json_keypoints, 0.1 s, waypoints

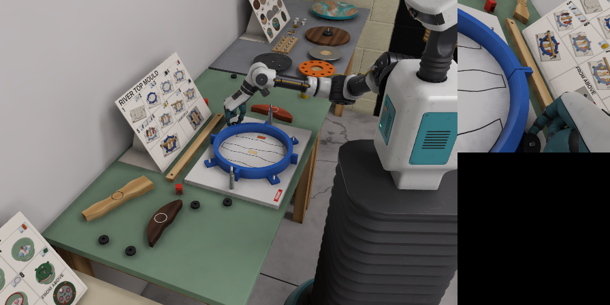R 481 -460 48, 0 1 -100, 92 38 0, 11, tips 7 28 124, 15 64 125, 7 45 63, -10 42 56, -22 42 51. Base. Camera 442 906 970, 4 -79 -61, -100 -4 -1
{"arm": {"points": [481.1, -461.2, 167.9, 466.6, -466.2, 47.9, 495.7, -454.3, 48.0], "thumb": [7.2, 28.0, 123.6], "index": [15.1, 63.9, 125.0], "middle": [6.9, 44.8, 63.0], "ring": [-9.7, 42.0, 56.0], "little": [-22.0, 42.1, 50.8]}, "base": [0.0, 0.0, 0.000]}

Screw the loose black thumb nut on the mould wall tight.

{"arm": {"points": [480.9, -461.1, 167.9, 471.7, -464.0, 47.9, 490.1, -456.1, 48.0], "thumb": [24.1, 60.0, 111.6], "index": [20.0, 36.9, 113.7], "middle": [6.8, 44.6, 63.3], "ring": [-10.2, 42.6, 56.0], "little": [-21.6, 41.8, 51.2]}, "base": [0.4, -0.3, -0.001]}
